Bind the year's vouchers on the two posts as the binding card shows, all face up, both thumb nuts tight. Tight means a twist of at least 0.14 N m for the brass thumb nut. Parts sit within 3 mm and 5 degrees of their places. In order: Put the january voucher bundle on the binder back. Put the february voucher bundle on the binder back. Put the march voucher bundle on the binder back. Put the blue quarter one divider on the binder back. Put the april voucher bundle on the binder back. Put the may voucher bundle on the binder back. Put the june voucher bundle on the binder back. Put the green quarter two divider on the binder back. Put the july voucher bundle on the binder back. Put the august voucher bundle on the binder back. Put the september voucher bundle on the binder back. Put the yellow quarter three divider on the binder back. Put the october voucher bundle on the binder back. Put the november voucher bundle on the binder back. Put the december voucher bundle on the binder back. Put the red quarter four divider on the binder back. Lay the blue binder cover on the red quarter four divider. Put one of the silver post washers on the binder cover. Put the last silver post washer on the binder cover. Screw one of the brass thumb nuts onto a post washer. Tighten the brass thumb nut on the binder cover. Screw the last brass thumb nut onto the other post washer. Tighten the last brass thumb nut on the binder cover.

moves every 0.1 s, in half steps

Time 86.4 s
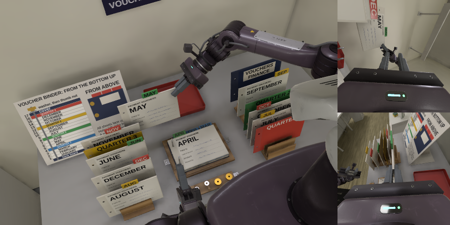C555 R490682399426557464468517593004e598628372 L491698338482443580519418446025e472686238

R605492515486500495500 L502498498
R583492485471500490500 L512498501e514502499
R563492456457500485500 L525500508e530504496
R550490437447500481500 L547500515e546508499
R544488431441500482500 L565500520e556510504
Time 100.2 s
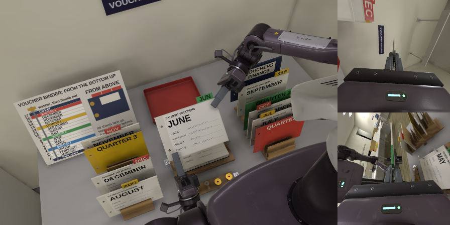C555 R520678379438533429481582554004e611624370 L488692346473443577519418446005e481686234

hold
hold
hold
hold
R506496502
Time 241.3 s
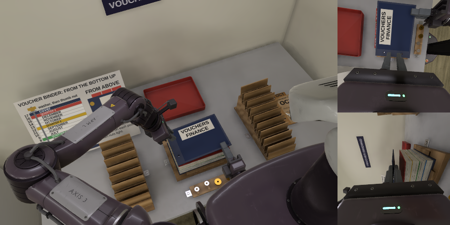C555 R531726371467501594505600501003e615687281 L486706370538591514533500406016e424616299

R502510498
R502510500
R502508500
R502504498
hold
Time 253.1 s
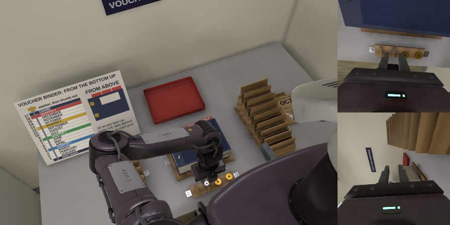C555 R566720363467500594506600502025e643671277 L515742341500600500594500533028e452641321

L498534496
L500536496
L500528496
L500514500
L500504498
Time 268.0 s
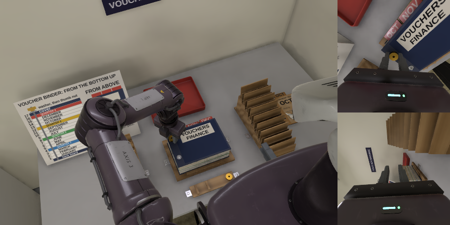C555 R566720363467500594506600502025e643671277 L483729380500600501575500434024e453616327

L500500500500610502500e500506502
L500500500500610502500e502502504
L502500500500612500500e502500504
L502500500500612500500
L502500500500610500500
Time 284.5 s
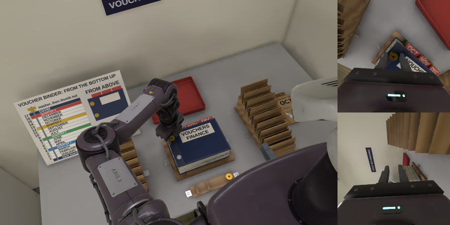C555 R566720363467500594506600502025e643671277 L483730380500600501551499586033e447635321

L498500496500388500500
L500498498502388500500e502508500
L500498498502390500500
L500498498500390500500e504498502
L500500496500388498500e504494506
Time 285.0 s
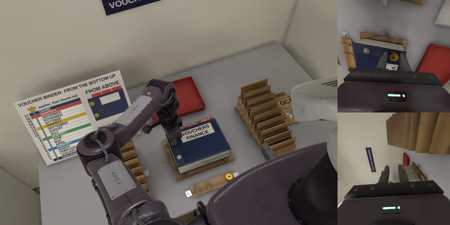C555 R566720363467500594506600502025e643671277 L483730380500600501450499587033e447638320

L502498500502390498500e502496504
L500498498500390498500e502500502
L500498498500390500500e504502502
L500498498500390500500e502500500
L500498496500396500483
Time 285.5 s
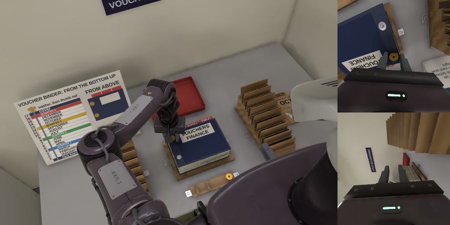C555 R566720363467500594506600502025e643671277 L483730380500600501400500500033e448637320

L500498498500436500500e502504498
L500500498500478498500
L500498498
hold
hold
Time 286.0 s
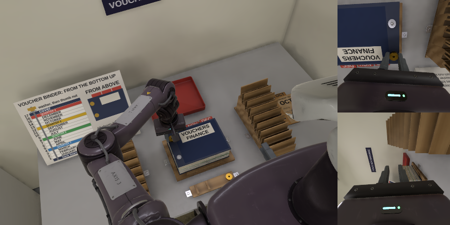C555 R566720363467500594506600502025e643671277 L484730380500600501402500481023e448638320

L500500496500508500500
L500500496500546502500
L500500496500588502504
L500500496500608500500
L500500496500610502500e503472510
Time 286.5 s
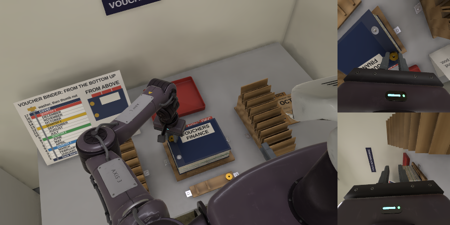C555 R566720363467500594506600502025e643671277 L484730380500600501411500545023e447635320

L500500498500612502500
L500500498500612502500
L500500498500610502500
L498500498500610502500e509470511
L498500498500612502500
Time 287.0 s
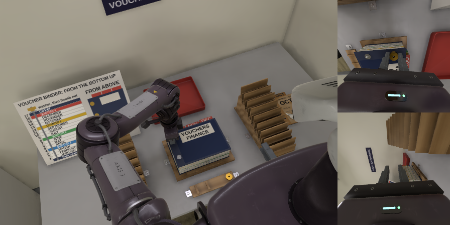C555 R566720363467500594506600502025e643671277 L484730380500600501496499600023e448628323

L498500498500612502500
L498500498500610502500
L498500500500610502500e517470513
L498500500500612502500
L500500500502612502500
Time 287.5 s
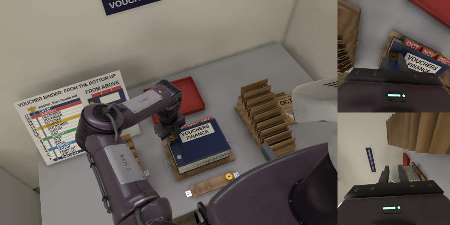C555 R566720363467500594506600502025e643671277 L484730380500600501585500552023e451620326

L500500500502610502500
Re502500502 L500500500500610502500e510486507
Re500502504 L500500500500610502500e504498504
L500500500500612502500e504504502
L500500500500612502500e502506502
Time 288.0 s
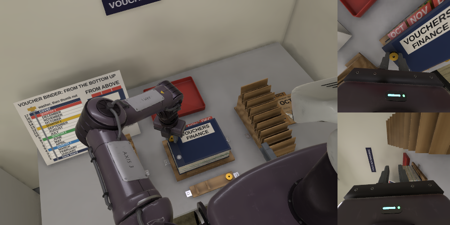C555 R566720363467500594506600502025e643671278 L483730380500600501587501451023e453616327

L500500500500610500500e500504502
L500500500500610500500e504502502
Re496500500 L500500500500612502500e504500502
L502500500500610500500e504500504
L502500500500610500500
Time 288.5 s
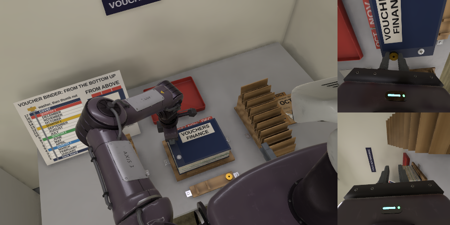C555 R566720363467500594506600502025e643671278 L483730380500600501501501400023e453616327

L502500500500612502500
L502500498500604502500
L502500498500564500500
L502500498500522500500
hold
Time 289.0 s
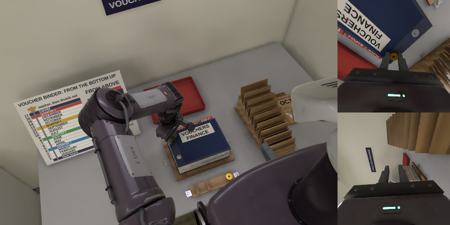C555 R566720363467500594506600502025e643671278 L483730380500600501444501417023e457611329

hold
L502500498500498500514
L502500498500498500510
hold
hold
hold
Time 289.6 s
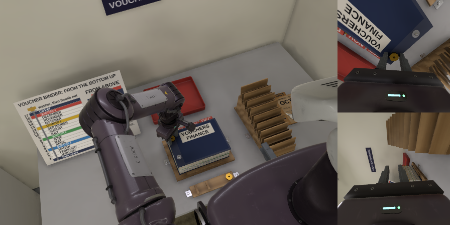C555 R566720363467500594506600502025e643671278 L484730380500600501444500417033e457611329

L498498498
L498498498500492500500
L498498498502452500500
L500498496502408500500
L500498496500390498500
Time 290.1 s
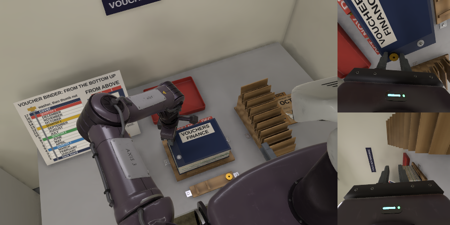C555 R566720363467500594506600502025e643671278 L484730380500600501488501401033e455614328

L498500498500386498500
L498500498500386500500
L500498498502386500500
L500498498502386500500
L500500496500386498500
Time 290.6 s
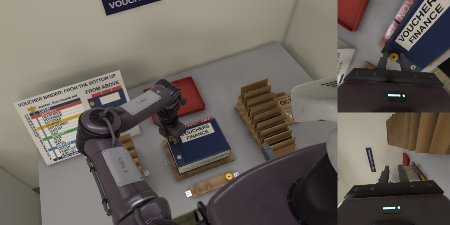C555 R566720363467500594506600502025e643671278 L484730380500600501582501443033e450623325

L500500498500386498500
L500498498502386500500
L500498498502386500500
L500500498500386500500
L500500498500386500500
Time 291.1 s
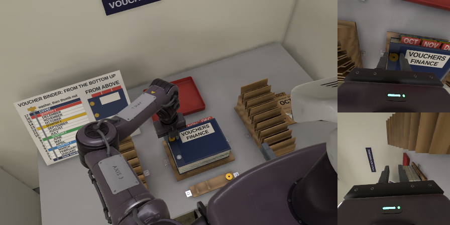C555 R566720363467500594506600502025e643671278 L483730380500600501588500547033e448632322

L502498498500386498500
L500498496502386498500
L498500496502386500500
L500500498500386500500e506508502
L500498498500394500483
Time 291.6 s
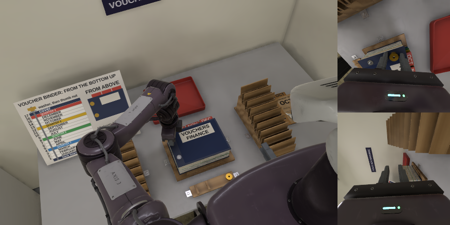C555 R566720363467500594506600502025e643671278 L483730380500600501501499600033e447638320

L500496500500434500500e504500502
L500500496500476500500
hold
hold
hold
L500500498500508500500
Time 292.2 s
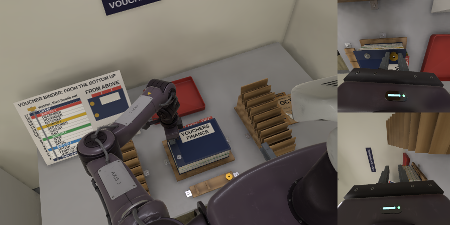C555 R566720363467500594506600502025e643671278 L483730380499600501481499598023e447638320

L500500498500544500504
L500500498500584500500
L500500498500600500500
L500500498500602500500
L500500498500604502500
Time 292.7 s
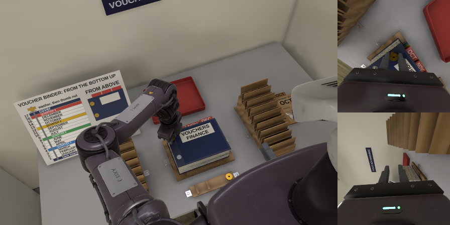C555 R566720363467500594506600502025e643671278 L483730380500600501550499587023e447634321

L500500498500604502500e507472512
L500500498500602502500
L500500498500602502500
L500500498498604502500
L500500498500604502500
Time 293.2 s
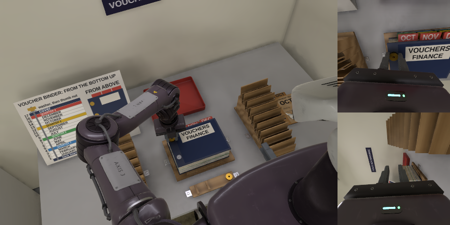C555 R566720363467500594506600502025e643671278 L484730380500600501600500506023e449627323

L500500498500604502500
L500500498500602502500
L500500498500602502500e517470513
L500500498500602502500
L500500498500604502500
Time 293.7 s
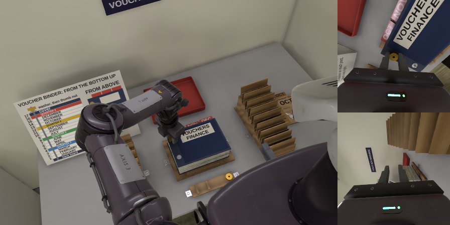C555 R566720363467500594506600502025e643671277 L484730380500600501561501421023e452619326

Re500502502 L500500498500600502500e512484507
L500500498500582502500
Re500502504 L500500498500562502500e504500502
L500500498500546500500
L500500498500532500500e500506502
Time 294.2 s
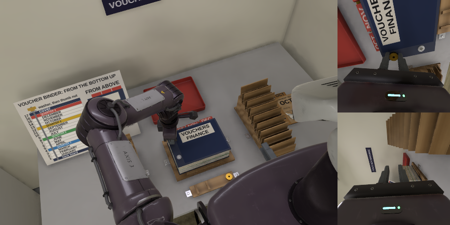C555 R566720363467500594506600502025e643671278 L484730380500600501495501400023e453616327

L500500498500518500500
hold
hold
L498500498502502500514
L498500498502502500512
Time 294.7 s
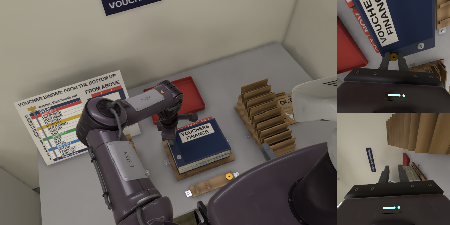C555 R566720363467500594506600502025e643671278 L484730380500600501488501401024e453617327

hold
hold
L500496498
L502490498500500500500
L502484496500496500500
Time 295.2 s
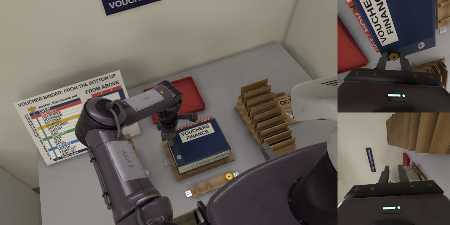C555 R566720363467500594506600502025e643671278 L484730380500600501487501401036e453616327

L509480491500482500500
L519478487500462500500
L529484480500438500500
L540492471500420500500
L544498469500410500500
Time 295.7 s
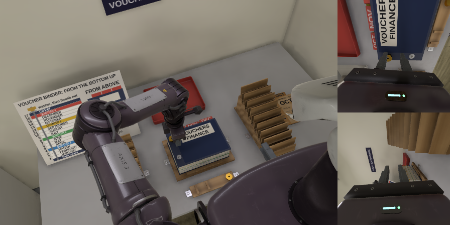C555 R566720363467500594506600502025e643671278 L490726376499600501532501405036e451617326

L546498469500406500500
L546498469500406500500
L546498471500406500500
L546500471500404500500
L546498469502406500500
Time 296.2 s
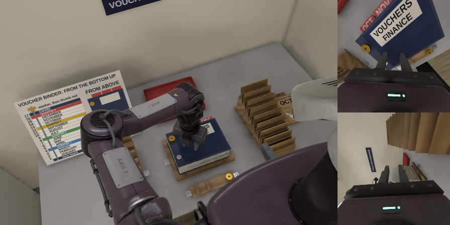C555 R566720363467500594506600502025e643671278 L503725368499600500594501466036e452626325

L546498469502406500500
L546498469500406498500e519510509
L548498469500406498500e521496513
L546498471500404500500e523498513
L546502471500404500500e525500512
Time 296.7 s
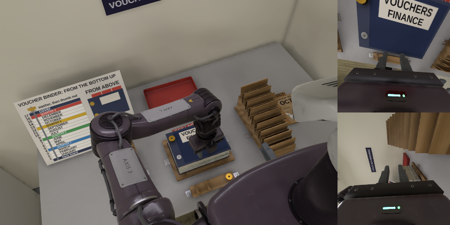C555 R566720363467500594505600502025e643671278 L516725360500600500585500552036e456629327

L544504469500406500500e525506510
L540512471500406500500e527510510
L538520473500404500500e529520508
L539528475500404500500e526528504
L539530475502406500500e530522506
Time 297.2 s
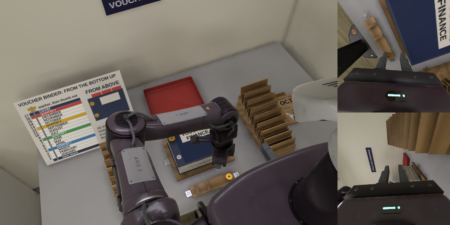C555 R566720363467500594505600502025e643671278 L527730353500600500512500599036e463634329

L537532476502406500500e530530502
L535532476500408500500e524544494
L529534478500422498500e521546491
L523534482500438498500
L513526489500462500500
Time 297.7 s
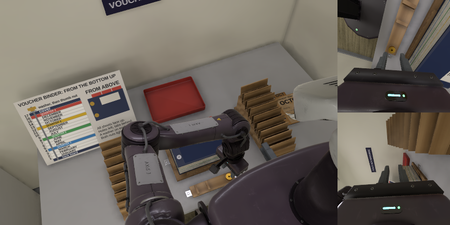C555 R566720363467500594506600502025e643671278 L536739347500600500439500579036e470644328

L506518494502486500500
L502508496502496500500
L498502498
hold
hold
hold
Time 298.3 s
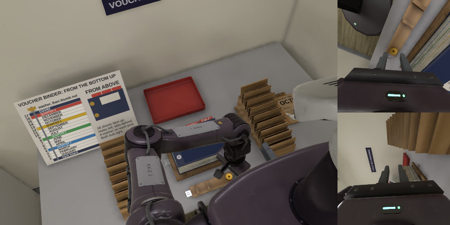C555 R566720363467500594505600502025e643671278 L537742347500600501433500574036e471646327

L500510496
L498524496
L498534496
L498536498
L498528498
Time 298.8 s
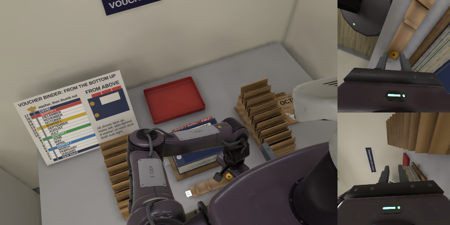C555 R566720363467500594506600502025e643671278 L537749347500600501433499575036e473649326

L500514498500500500464
L500504498
hold
hold
hold
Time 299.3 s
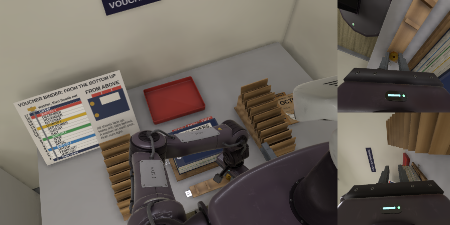C555 R566720363467500594505600502025e643671278 L537751347500600500433500575024e473650326

hold
hold
L498492498
L496480498500498500500
L488460501500490500500
L478440505500480500500
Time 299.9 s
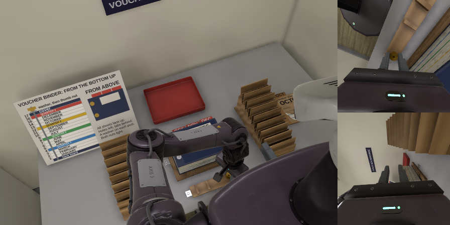C555 R566720363467500594505600502025e643671278 L536746347500600501431500572023e471649326

L463422510500468500500e458454509
L449412515500456500500e451424513
L441414516500450500500e451406511
L437424518498450500500e452406503
L427446521498450500500e451426491
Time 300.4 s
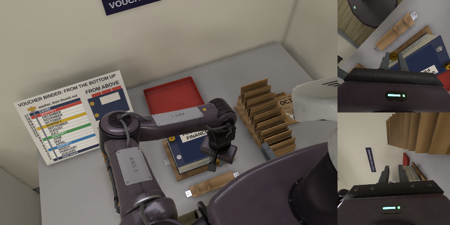C555 R566720363467500594505600502025e643671278 L522725352500600501408500540023e458629328

L419468525500452500500
L411486526500454500500
L408496528500454500500
L412500528500456500500
L419502523500460500500
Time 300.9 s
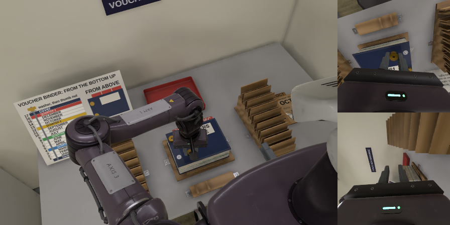C555 R566720363467500594506600502025e643671278 L499721360500600500400500496023e444624320

L439504516500472500500
L463508510500482500500
L484508505
L496504500
hold
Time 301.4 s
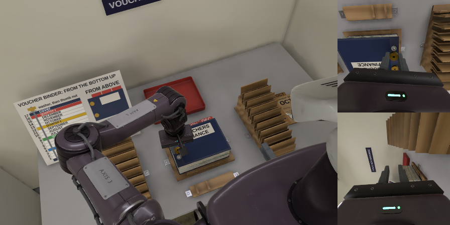C555 R566720363467500594506600502025e643671278 L490722363500600500402500481023e440625317

L500500498
hold
hold
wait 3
L502502494e502498502
L501508492e502498502
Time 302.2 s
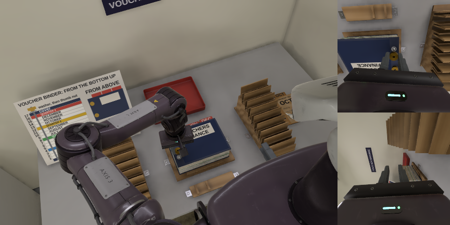C555 R566720363467500594506600502025e643671278 L490723363500600500402500481023e440625317

L503514490502500500500
L503518488
L501518490
L502514494
L500512496
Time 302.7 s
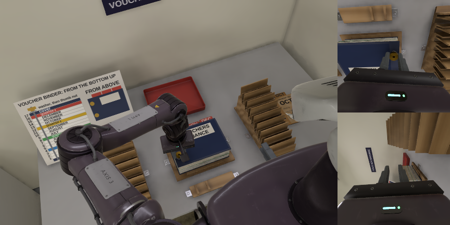C555 R566720363467500594506600502025e643671278 L490728361500600500402500481023e440627317

L500510498
L500506498
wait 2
L502500498
hold
L502500498500526500504
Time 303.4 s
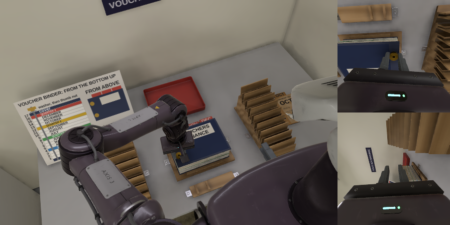C555 R566720363467500594506600502025e643671278 L490729361500600501402500481023e440628317

L502500498500570500500
L502500498500600500500e507470512
L502500498500610500500
L502500498500612502500
L502500498500610500500e511470509
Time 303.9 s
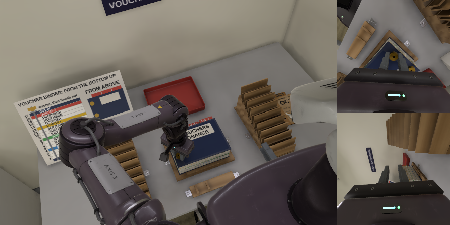C555 R566720363467500594506600502025e643671278 L490729361500600501423500563023e442622319

L502500498500610500500
L502500498500612502500
L502500498500612500500e517470513
L502500498500610500500
L502500498500610502500e510486507
